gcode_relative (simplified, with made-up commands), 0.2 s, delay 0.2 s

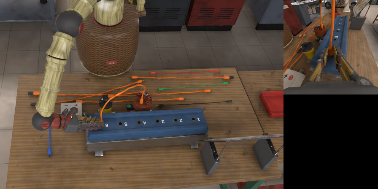R 611 -128 992, -18 86 -48, 98 21 2, 21. Base. Camera 1424 -221 2262, -59 21 -78, 20 97 11

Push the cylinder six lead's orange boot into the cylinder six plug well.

G91 G1 X0.2 Y-0.1 Z1.4 A0.0 B0.0 C0.0 S0.0
